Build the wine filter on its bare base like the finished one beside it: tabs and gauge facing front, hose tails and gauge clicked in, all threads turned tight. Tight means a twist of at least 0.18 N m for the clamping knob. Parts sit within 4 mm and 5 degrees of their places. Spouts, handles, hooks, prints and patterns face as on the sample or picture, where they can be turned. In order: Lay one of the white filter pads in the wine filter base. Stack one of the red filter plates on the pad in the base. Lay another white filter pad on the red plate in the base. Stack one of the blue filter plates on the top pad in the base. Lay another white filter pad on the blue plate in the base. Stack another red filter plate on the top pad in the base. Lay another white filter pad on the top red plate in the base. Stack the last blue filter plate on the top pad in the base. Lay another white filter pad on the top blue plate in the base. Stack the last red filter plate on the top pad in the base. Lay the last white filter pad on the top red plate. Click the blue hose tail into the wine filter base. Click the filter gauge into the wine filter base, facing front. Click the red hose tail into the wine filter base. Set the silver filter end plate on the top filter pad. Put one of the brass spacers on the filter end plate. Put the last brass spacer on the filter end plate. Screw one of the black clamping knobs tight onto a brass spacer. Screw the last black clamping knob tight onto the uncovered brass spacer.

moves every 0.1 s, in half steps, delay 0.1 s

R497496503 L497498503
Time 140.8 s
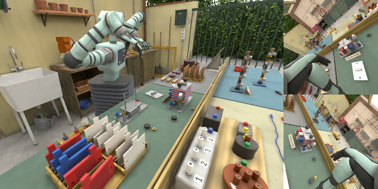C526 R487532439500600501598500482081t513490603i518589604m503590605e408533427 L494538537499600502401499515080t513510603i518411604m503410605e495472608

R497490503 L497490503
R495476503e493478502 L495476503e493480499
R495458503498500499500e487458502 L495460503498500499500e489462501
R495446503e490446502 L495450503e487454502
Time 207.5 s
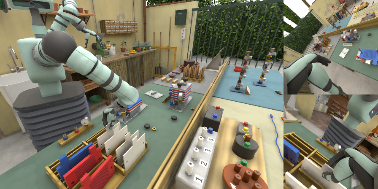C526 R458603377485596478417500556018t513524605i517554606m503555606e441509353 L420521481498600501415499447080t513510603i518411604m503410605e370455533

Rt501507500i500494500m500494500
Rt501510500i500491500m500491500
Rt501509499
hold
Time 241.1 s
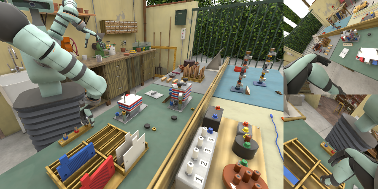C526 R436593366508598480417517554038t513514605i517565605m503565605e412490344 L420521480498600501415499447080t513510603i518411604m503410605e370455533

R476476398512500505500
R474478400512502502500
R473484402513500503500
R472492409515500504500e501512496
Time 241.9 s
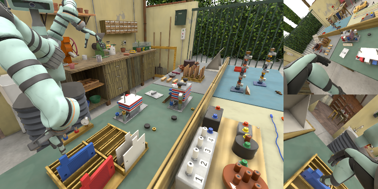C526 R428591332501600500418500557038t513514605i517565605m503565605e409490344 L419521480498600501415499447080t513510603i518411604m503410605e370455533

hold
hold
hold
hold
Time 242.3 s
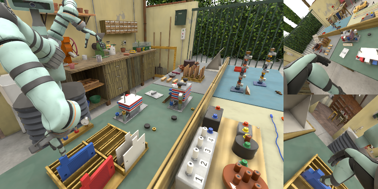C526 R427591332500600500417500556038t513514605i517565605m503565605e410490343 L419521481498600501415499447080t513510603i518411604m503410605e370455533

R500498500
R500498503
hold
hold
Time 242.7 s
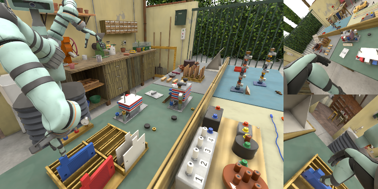C526 R428591332500600500417500556038t513514605i517565605m503565605e410490343 L420521480498600501415499447080t513510603i518411604m503410605e370455533

R497498500
hold
R499504502t500505500i500495500m500495500
R499514502
R499526502t500505500i500494500m500495500
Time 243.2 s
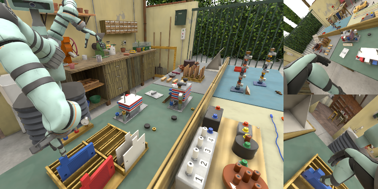C526 R428592332500600500417500556037t513515605i517564606m503564605e410491343 L420521480498600501415499447080t513510603i518411604m503410605e370455533

R499536502t500506499i500496499m500498499
R499536502t501517495i500489497m500495498
R499528502t500503500i500497500m500499500
R497518503t501509498i500493499m500496500
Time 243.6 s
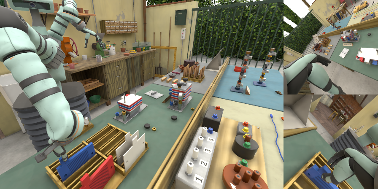C526 R428600332500600500417500556021t513524604i517556604m503559604e416495343 L420521480498600501415499447080t513510603i518411604m503410605e370455533

Rt499492502i500506501m500501501
Ri500505501
R497496500
Rt500496501
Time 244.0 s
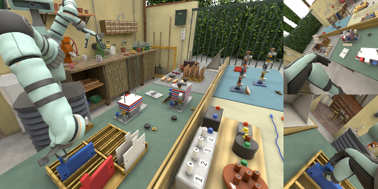C526 R428603332500600500417500556020t513524604i517556605m503557605e418497343 L420521480498600501415499447080t513510603i518411604m503410605e370455533

hold
hold
hold
Rt501509500i500492500m500491500
Rt501514499i500490500m500488500
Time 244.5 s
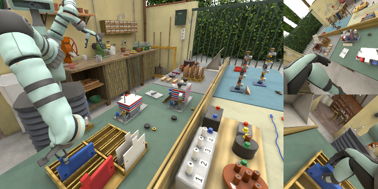C526 R428603332500600500417500556025t513520605i517558606m503558605e418497343 L420521480498600501415499447080t513510603i518411604m503410605e370455533

Ri500490500m500489500
Ri500493499
Rt501511498i500493499m500492499
Rt501516497i500490498m501490498
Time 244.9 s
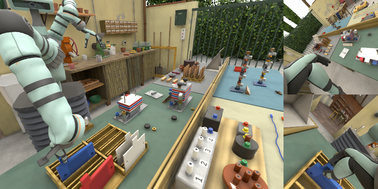C526 R428603332500600500417500556008t513528605i518549606m503549606e418497343 L420521480498600501415499447080t513510603i518411604m503410605e370455533

Rt501521494i500488497m501487496
Rt502526491i499485495m501486493
Rt502529488m501485491
Rt501529488m501487492
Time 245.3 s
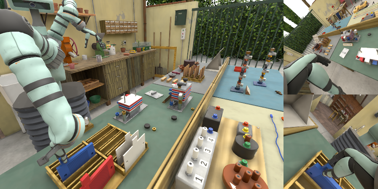C526 R428602332500600500417500556006t513528606i519547607m502547607e418497343 L420521481498600501415499447080t513510603i518411604m503410605e370455533

hold
hold
R499482502
R500464503
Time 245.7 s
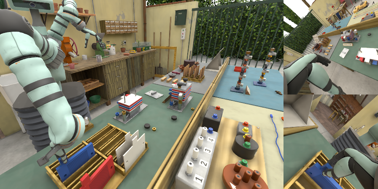C526 R428602332500600500417500556006t514528606i519547607m508547606e418497343 L420521480498600501415499447080t513510603i518411604m503410605e370455533

R504442514498502496500
R514428527498506493500
R533440551498512493500
R550460574501518496500
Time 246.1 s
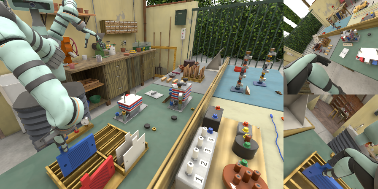C526 R431590336503600498419504559006t514528606i519547607m508547607e409490344 L419521480498600501415499447080t513510603i518411604m503410605e370455533

R558474586504520498500
R561478588506522500500
R561480588504524501500e518518494
R559482592503524503500
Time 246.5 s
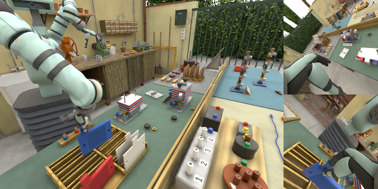C526 R446584357504600499431504572006t514528606i519547607m508547607e410489344 L420521480498600501415499447080t513510603i518411604m503410605e370455533

R556482592503524503500
R555484593503524503500
R555484596503524503500
R555486596500522503500
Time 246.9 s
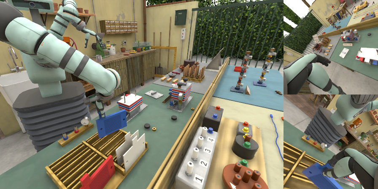C526 R459581377501600499445501584006t514528606i519547607m508547607e418493344 L420521481498600501415499447080t513510603i518411604m503410605e370455533

R552488596497522503500
R550488599496520502500
R545488601493518499500
R541488603487516497500
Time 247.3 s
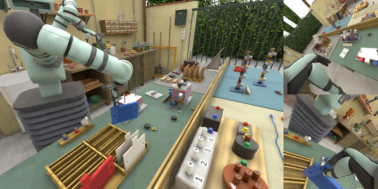C526 R469579395498600495456503590006t514528606i519547607m508547607e426498346 L420521480498600501415499447080t513510603i518411604m503410605e370455533

R536490606482512493500
R528494610476506488500
R515498609464498480500e579528561
R503500608458490472500
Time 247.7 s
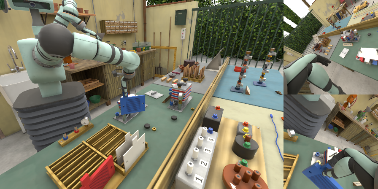C526 R477578420506596474463526589006t514528606i519547607m508547607e445506357 L420521480498600501415499447080t513510603i518411604m503410605e370455533

R488500592456484465500
R472504573454480461500
R465506557454476458500
R460508545457474458500
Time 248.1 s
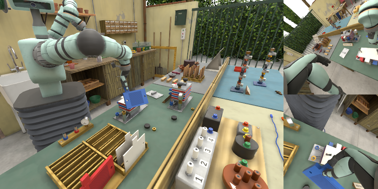C526 R474579435532580448463561570006t514528606i519547607m508547607e457508372 L420521481498600501415499447080t513510603i518411604m503410605e370455533

R453510537460474458500e541494613
R450512531460474458500e534490633
R449512530460474458500
R446512533461474456500
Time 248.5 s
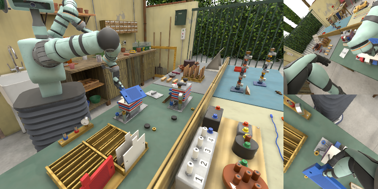C526 R465581443567540438479591535006t513529606i519546606m508548607e467507406 L420521480498600501415499447080t513510603i518411604m503410605e370455533

R448512543464474456500e482496686
R456510552467478459500e457500684
R473504548476486472500e454502632
R489498538490494487500e470502566
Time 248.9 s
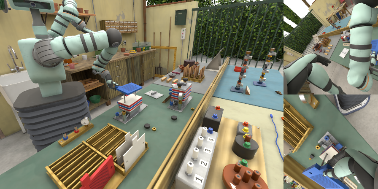C526 R457582454583503444503599510006t512529606i519546606m508548607e460507442 L419521481498600501415499447080t513510603i518411604m503410605e370455533

R499498520
R500496506500500500500
hold
R498498499
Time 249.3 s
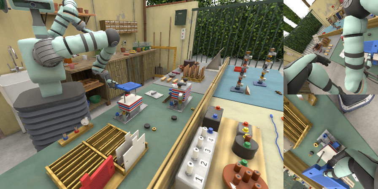C526 R457582456583501445505599509006t512529606i519546606m508548607e458507446 L420521481498600501415499447080t513510603i518411604m503410605e370455533

R497500500501500498500
R497512500504500493500
R497526500507500488500
R497528500509498486500
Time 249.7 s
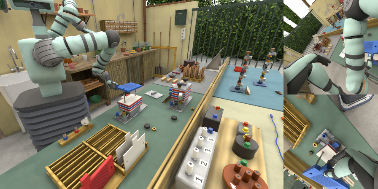C526 R457585456583499445509599511006t512529606i519546606m508548607e458509446 L420521481498600501415499447080t513510603i518411604m503410605e370455533

R498520499509498489500
R498510499
hold
hold
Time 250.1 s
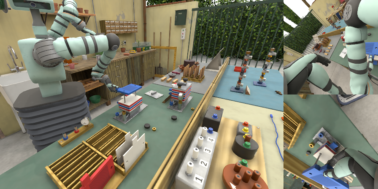C526 R457589456584496445514598516006t511529606i519546606m508548607e457513449 L420521481498600501415499447080t513510603i518411604m503410605e370455533

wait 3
R498496499
hold
R498496499498502499500
hold
hold
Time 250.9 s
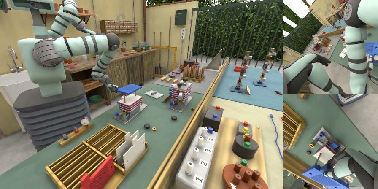C526 R457589456583496444515598515006t511529606i519546606m508548607e457513449 L420521481498600501415499447080t513510603i518411604m503410605e370455533

R496500499504500498500
R496502499507500495500
R497508500
R497516500501498498500
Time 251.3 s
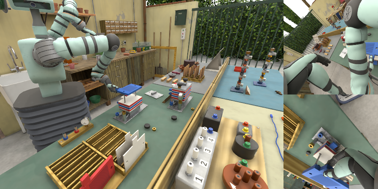C526 R457589456583496444517597518006t511529606i519546606m508548607e457514449 L420521481498600501415499447080t513510603i518411604m503410605e370455533

R497530500502498501500
R498542499503500503500
R500540500506500508500
R498532499510500513500
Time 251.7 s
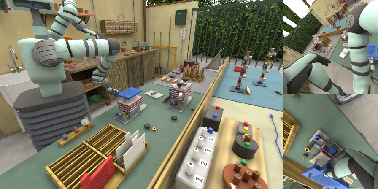C526 R457597456583498445515597519006t511529606i519546606m508548607e457520450 L420521481498600501415499447080t513510603i518411604m503410605e370455533

R498522499508500512500
R498514499506500508500
hold
hold
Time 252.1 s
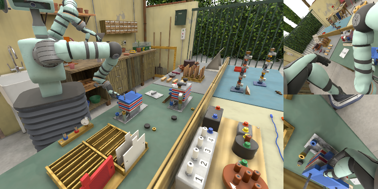C526 R457603456583508445507597525006t511529606i519546606m508549607e460524445 L420521481498600501415499447080t513510603i518411604m503410605e370455533

R497498500
hold
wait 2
R498494499t500504499i499494498m498492497
R497492500t501500500i500499500m500499500
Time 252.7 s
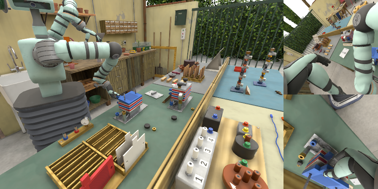C526 R457603456583508445507597525006t511528606i519546606m508548607e460524445 L420521481498600501415499447080t513510603i518411604m503410605e370455533

R493492502t500499500i500501500m500501500
R490492505i500503500m501503500
R486494507t500500499i500503499
R484500510500500500500t500498499i500504499m500503499
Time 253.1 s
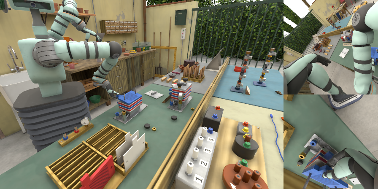C526 R455602457583508445507597525011t511526606i519548606m509551607e459524446 L420521481498600501415499447080t513510603i518411604m503410605e370455533

R478508513t501495498i500508499m499506499
R476514516t501491499i500512500m498510499
R470510520m497509499
R465504520500500503500t501495500i498506500
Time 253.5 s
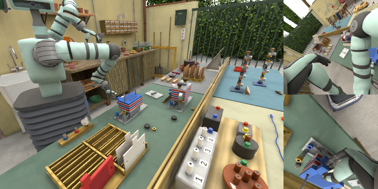C526 R451604460583508445507597525025t512520605i519557605m508558606e457526449 L420521481498600501415499447080t513510603i518411604m503410605e370455533

R467498514504500511500t501499500m497501500
R475492502506500521500m497499500
R484488484505500531500
R495488469504502535500
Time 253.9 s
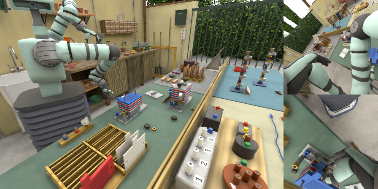C526 R445604462581522445493596528030t513518605i518560605m504561606e459527446 L419521481498600501415499447080t513510603i518411604m503410605e370455533

R501488459503502534500
R506486453503502534500
R510484448503504534500
R514482443502504535500
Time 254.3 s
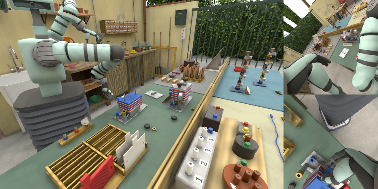C526 R445603453572542445471591530030t513518605i518560605m503561606e465526431 L420521481498600501415499447080t513510603i518411604m503410605e370455533

R516482440502504535500
R519482437501506533500
R523482433501506533500
R525482430503506534500
